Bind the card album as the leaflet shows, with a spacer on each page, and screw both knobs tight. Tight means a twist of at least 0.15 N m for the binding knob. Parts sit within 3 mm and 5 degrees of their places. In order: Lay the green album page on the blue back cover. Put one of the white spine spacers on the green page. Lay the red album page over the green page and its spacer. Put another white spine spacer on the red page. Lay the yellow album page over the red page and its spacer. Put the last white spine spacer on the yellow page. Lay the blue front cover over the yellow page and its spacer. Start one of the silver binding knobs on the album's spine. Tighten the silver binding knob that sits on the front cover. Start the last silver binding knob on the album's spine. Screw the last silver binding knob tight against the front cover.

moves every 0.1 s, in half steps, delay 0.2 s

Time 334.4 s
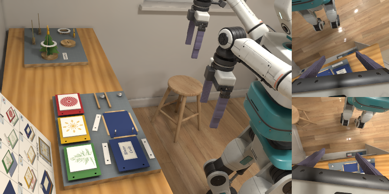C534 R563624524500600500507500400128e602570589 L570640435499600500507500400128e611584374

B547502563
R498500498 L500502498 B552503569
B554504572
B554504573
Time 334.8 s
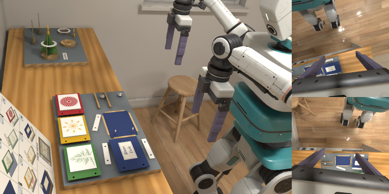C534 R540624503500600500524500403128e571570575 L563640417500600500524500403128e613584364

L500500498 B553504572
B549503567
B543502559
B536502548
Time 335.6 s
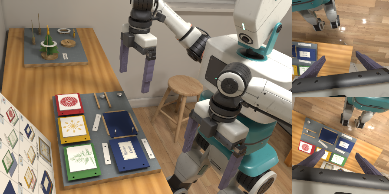C534 R506624448500600500556500417128e508570523 L557640375500600500557500417128e624584343

hold
R500500502
hold
hold
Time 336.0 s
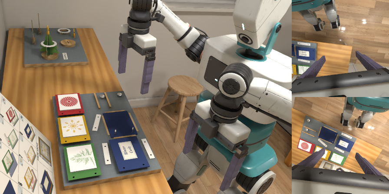C534 R505624447500600500557500418128e505570521 L557640375500600500557500418128e624584342

hold
R488520489500518500500
R477544474500536500500
R465564462500552500500
R459576456500564500497e490512461
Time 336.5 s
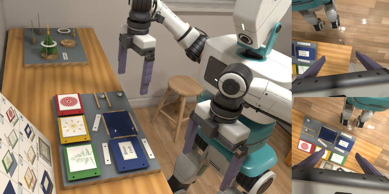C534 R505625447500600500553500415128e505570521 L557640375500600500557500418128e624584342

R455582453500570500500e490514455
R455582453500572502496e488518452
R455584453498572502500e488522450
R453584453498572502500
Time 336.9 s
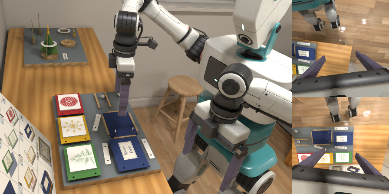C534 R495643436501600501503501400128e502575509 L557640374500600500557500418128e624584342

R454582451498570500500
R456582451500570500500
R456582451500572502500
R456582451500570502497
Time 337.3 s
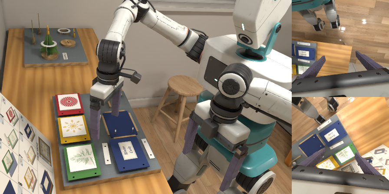C534 R486659427501600500457501410124e500580500 L557640374500600500557500418128e624584342

R459574456498564502500
R464564461498556502500
R472550471498544502500
R480536479500530502500e501536476
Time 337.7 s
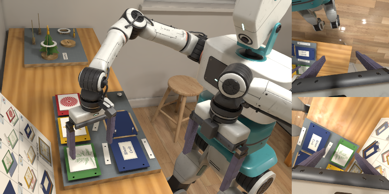C534 R476678416501600500415501447124e500593483 L557640374500600500557500418128e624584342

R488520487500518502500
R495510493500508502500
R497504497
hold
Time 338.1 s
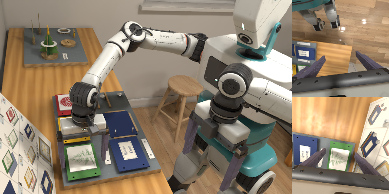C534 R472685412500600500406501466121e500598479 L557640374500600500557500418128e624584342

R500500500498500500500
hold
R500498500500500500500
hold
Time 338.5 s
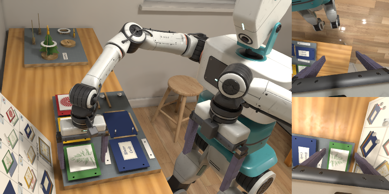C534 R472686412500600500406500466121e500598479 L557640374500600500557500418128e624584342

hold
hold
R502522502500502500500
R503542503
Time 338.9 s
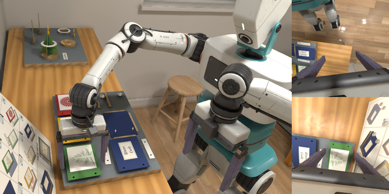C534 R472685412500600500406500466121e500598479 L557640374500600500557500418128e624584342

R502544502
R500532500
R500516500
hold
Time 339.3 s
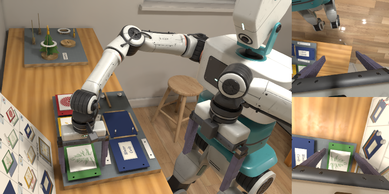C534 R472693412500600500406500467121e499602478 L557640374500600500557500418128e624584342

hold
R500498500500500500481
R500500500
hold
hold
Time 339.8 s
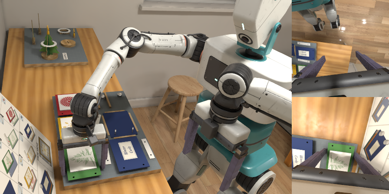C534 R472694412500600500406500467121e499603478 L557640374500600500557500418128e624584342

hold
hold
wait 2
R500472500
R501448504
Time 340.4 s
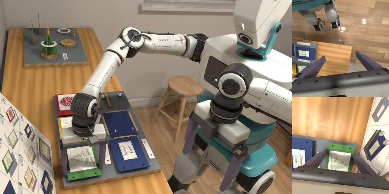C534 R472694412500600500406500467107e499603478 L557640374500600500557500418128e624584342

R512446529
R526464557
R534482579
R540498589e483476595
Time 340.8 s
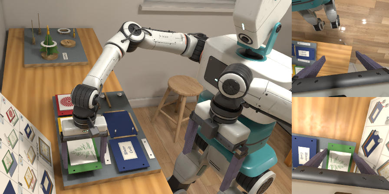C534 R473686415500600500406500467107e499597483 L557640374500600500557500418128e624584342

R543504593e487486595
R542506595e493488595
R542506595e495506597
R542506595e499516598
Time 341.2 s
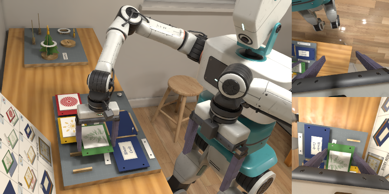C534 R481684433499600499406499467107e495590503 L557640374500600500557500418128e624584342

R542506595e504526603
R541506593e511524599
R538506586e516526585
R535504575e519532582
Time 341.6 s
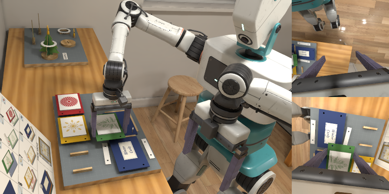C534 R491685454500600499406499467107e495593525 L557640374500600500557500418128e624584342

R528504559
R519504543
R510502527
R505500513
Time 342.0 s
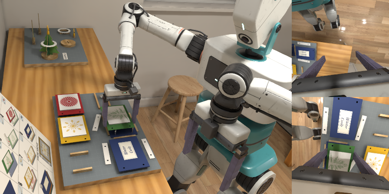C534 R499686471500600499406500467107e500600545 L557640375500600500557500418128e624584342

R501500504
hold
hold
hold
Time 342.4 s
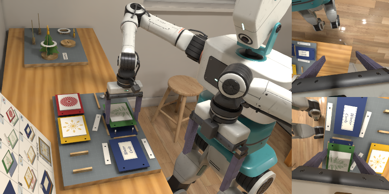C534 R500687474500600500406500467107e501600547 L557640374500600500557500418128e624584342

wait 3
R506504491
R510508484
R507508485
R502508492
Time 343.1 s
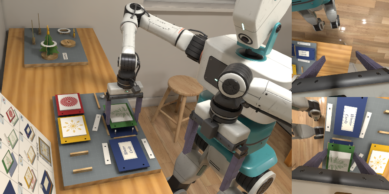C534 R501688472500600500406500467107e500600545 L557640374500600500557500418128e624584342

R500510498
R500514500
R500518500
R500518500
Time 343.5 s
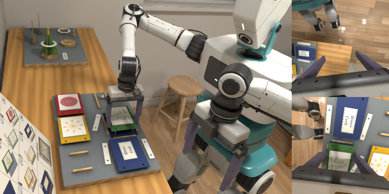C534 R501690471500600500406500467107e499600543 L557640374500600500557500418128e624584342

R500510500
hold
hold
hold
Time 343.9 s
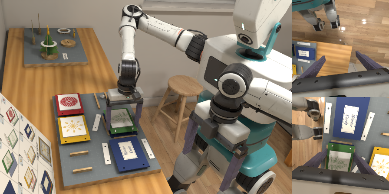C534 R501692471500600500406500467107e499601543 L557640374500600500557500418128e624584342

hold
R500508500
R500516500
R500516500
R500512500500500500513
R500508500
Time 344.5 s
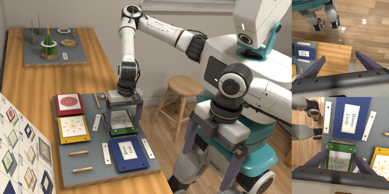C534 R501695471500600500406500467107e498602542 L557640374500600500557500418128e624584342

hold
hold
hold
hold
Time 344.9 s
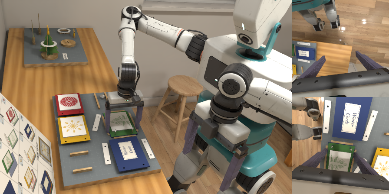C534 R501696471500600500406500467121e498603542 L557640374500600500557500418128e624584342

hold
hold
R500472500
R498446498500496500500
R494442482500480500500
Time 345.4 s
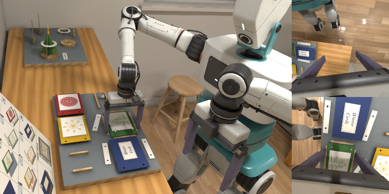C534 R501695472500600500406500467120e498603542 L557640374500600500557500418128e624584342

R490454463500458500500e493472468
R480474440500432500500e484472443
R475494427500414500500
R475504421500406500500
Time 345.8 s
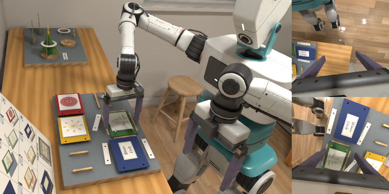C534 R499684466500600500415500447120e498598540 L557640374500600500557500418128e624584342

R475506421500406500500
R474504423500408500500
R475504427498412500500e492504433
R479504438498426502500
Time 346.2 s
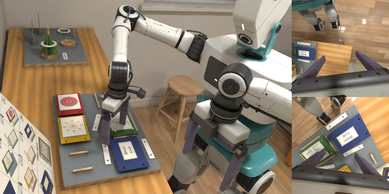C534 R494684449501600501469501405120e494597523 L557640374500600500557500418128e624584342

R484502451498444502500
R490502469500464502500
R493500484500480502500
R497500493498490500500
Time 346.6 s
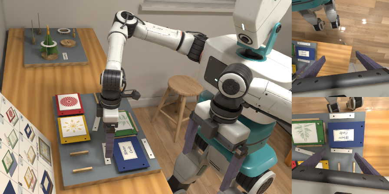C534 R489685436500600501521500402120e493599508 L557640374500600500557500418128e624584342

hold
hold
hold
hold
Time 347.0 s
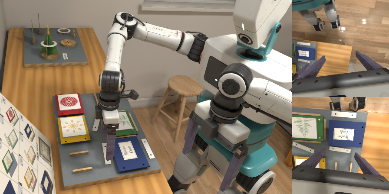C534 R489685435501600500525500403120e492599508 L557640374500600500557500418128e624584342

R502518502
R502536502
R502544502
R500540500
R500532500
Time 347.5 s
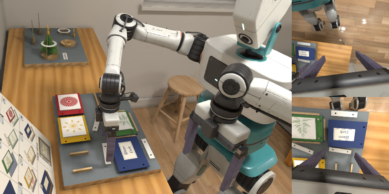C534 R489690435501600500525500403120e492602508 L557640374500600500557500418128e624584342

R500520500
R500510500
hold
hold
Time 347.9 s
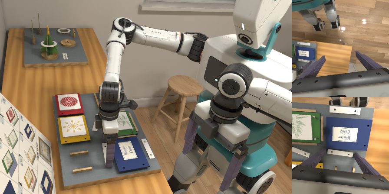C534 R489696436501600500525500403120e492605507 L557640374500600500557500418128e624584342

R500500500500500500482
hold
hold
hold
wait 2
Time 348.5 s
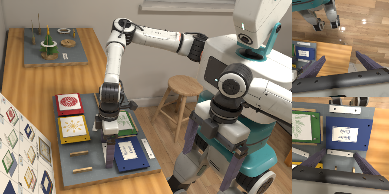C534 R489696436500600500525500403117e492605507 L557640374500600500557500418128e624584342

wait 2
R500472500
R502444502500504500500
R505438515502520500500
R512450531502540500500e505468532
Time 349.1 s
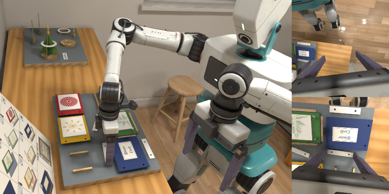C534 R489694436500600500525500403108e492604507 L557640374500600500557500418128e624584342

R520474549500566500500e506474546
R527494565500586500500e507484563
R529504572500594500500e508494567
R529506574500594498500e512496568
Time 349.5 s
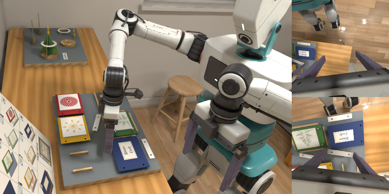C534 R492684442500600500495500400108e493597515 L557640374500600500557500418128e624584342

R527506572500592498500
R527504565500588498500
R522504556502574498500
R517504543502558500500
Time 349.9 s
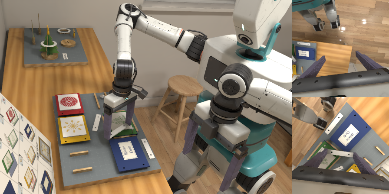C534 R499685459500600499426499432108e496597534 L557640374500600500557500418128e624584342

R510502527502538500500
R507500516500522500500
R503500507
hold
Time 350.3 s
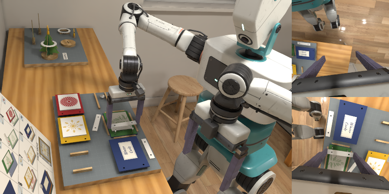C534 R502685467500600500407500463108e498598539 L557640374500600500557500418128e624584342

hold
hold
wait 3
R502506490
R506512481e492492474
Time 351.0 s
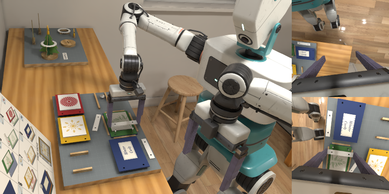C534 R502685468500600500406500467108e498598540 L557640374500600500557500418128e624584342

R506512483
R504510491
R502512498
R500514500
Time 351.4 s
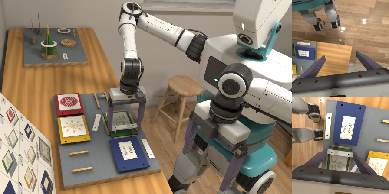C534 R503688465500600500406500467108e497597536 L557640374500600500557500418128e624584342

R500516500
R500518500
hold
R500504500
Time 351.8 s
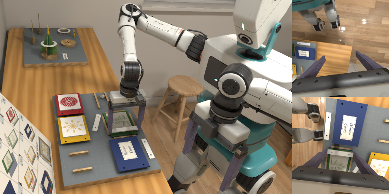C534 R503691465500600500406500467108e496599536 L557640374500600500557500418128e624584342

hold
hold
R500508500
R500516500
R500516500
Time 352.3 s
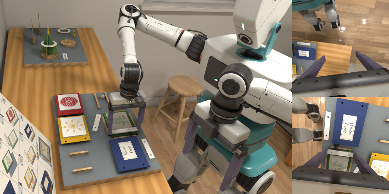C534 R503692465500600500406500467108e496599535 L557640374500600500557500418128e624584342

R500512500500500500513
R500508500
hold
hold
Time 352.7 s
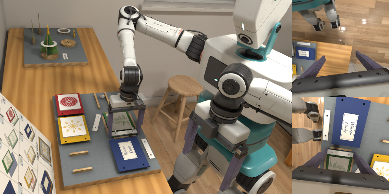C534 R503695465500600500406500467108e496600535 L557640374500600500557500418128e624584342

hold
hold
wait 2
R500472500
R496448501
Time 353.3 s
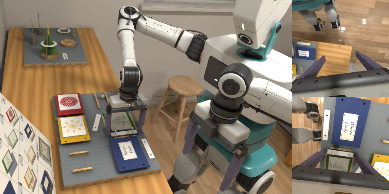C534 R503695465500600500406500467121e496601534 L557640374500600500557500418128e624584342

R477444511
R454454523
R429474533e515500534
R413494542e513506532
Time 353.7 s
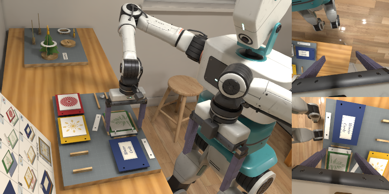C534 R501687466499600500406499467121e497598538 L557640374500600500557500418128e624584342

R406504545e510510527
R406504545
R406504545
R406504545
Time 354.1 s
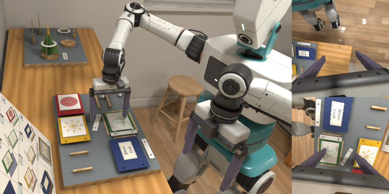C534 R481684475500600500406500467121e501600547 L557640374500600500557500418128e624584342

R404504544
R406504545
R413502540
R425502535e490496479
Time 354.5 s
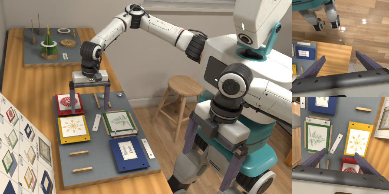C534 R460685485501600500406500467121e500602547 L557640374500600500557500418128e624584342

R439502527e490498479
R455500519e493504486
R475500513e494504490
R486500507e495500493
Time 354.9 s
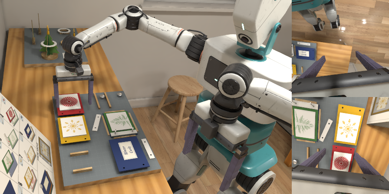C534 R446685492500600500406500467121e499602543 L557640374500600500557500418128e624584342

hold
R498500500
hold
hold
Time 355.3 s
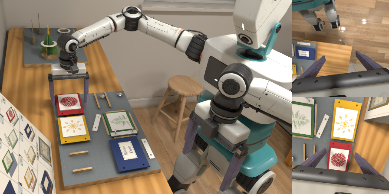C534 R443685493500600500406500467121e498603542 L557640374500600500557500418128e624584342

hold
R502516500
R503530503
R503536503
R502534500
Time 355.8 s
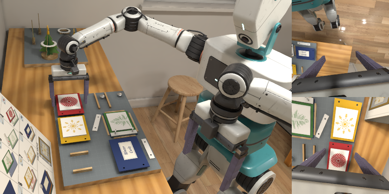C534 R443687493500600500406500467121e498603542 L557640374500600500557500418128e624584342

R500526500
R500518500
hold
hold
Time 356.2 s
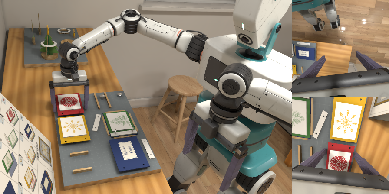C534 R443694494500600500406500467121e498606542 L557640374500600500557500418128e624584342

R500500500500500500482
hold
hold
hold
hold
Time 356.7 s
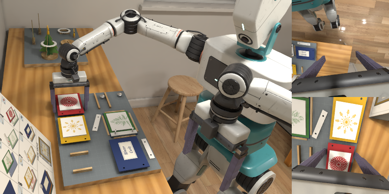C534 R443694494500600500406500467107e497606542 L557640374500600500557500418128e624584342

hold
R500500500500500500495
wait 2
R500472500
R505446497
R531446488
R562464479
